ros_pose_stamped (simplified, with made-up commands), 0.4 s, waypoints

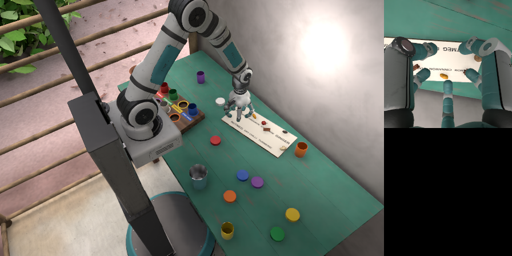R 525 9 149, 0 1 -100, 61 79 0, 63, tips 0 -39 146, 38 -13 147, 23 32 146, -23 32 147, -38 -12 146. Base. Camera -66 -694 1123, 28 59 -76, 86 -51 -9
pose: {position: {x: 0.5248, y: 0.0090, z: 0.1490}, orientation: {x: -0.321, y: -0.947, z: -0.003, w: 0.003}}
gripper: {position: 0.0634}
thumb: {thumb_x: 0.0000, thumb_y: -0.0393, thumb_z: 0.1465}
index: {index_x: 0.0383, index_y: -0.0128, index_z: 0.1467}
middle: {middle_x: 0.0233, middle_y: 0.0325, middle_z: 0.1461}
ring: {ring_x: -0.0234, ring_y: 0.0323, ring_z: 0.1467}
little: {little_x: -0.0378, little_y: -0.0125, little_z: 0.1463}
base: {forward: 0.0000, left: 0.0000, turn_left: 0.000}

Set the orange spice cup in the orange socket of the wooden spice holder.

pose: {position: {x: 0.6007, y: -0.1230, z: 0.1486}, orientation: {x: -0.321, y: -0.947, z: 0.000, w: 0.001}}
gripper: {position: 0.0633}
thumb: {thumb_x: 0.0000, thumb_y: -0.0392, thumb_z: 0.1463}
index: {index_x: 0.0381, index_y: -0.0128, index_z: 0.1467}
middle: {middle_x: 0.0239, middle_y: 0.0333, middle_z: 0.1460}
ring: {ring_x: -0.0239, ring_y: 0.0325, ring_z: 0.1469}
little: {little_x: -0.0377, little_y: -0.0125, little_z: 0.1463}
base: {forward: -0.0001, left: 0.0002, turn_left: 0.000}
